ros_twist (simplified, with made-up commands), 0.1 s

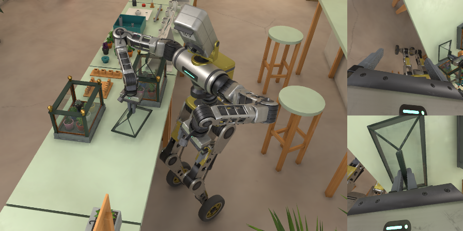R 321 -216 111, 0 0 -100, 55 -84 0, 12. L 420 374 382, 0 -26 -97, 0 -97 26, 110. Base. Camera 1031 1019 1315, -48 -58 -66, -79 61 4

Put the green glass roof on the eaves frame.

right_twist: {linear: {x: 0.071, y: -0.053, z: 0.211}, angular: {x: 0.00, y: 0.03, z: 0.11}}
right_gripper: {position: 0.000}
left_twist: {linear: {x: 0.000, y: 0.000, z: 0.000}, angular: {x: 0.00, y: 0.00, z: 0.00}}
left_gripper: {position: 0.110}
cmd_vel: {linear: {x: 0.000, y: 0.000}, angular: {z: 0.00}}
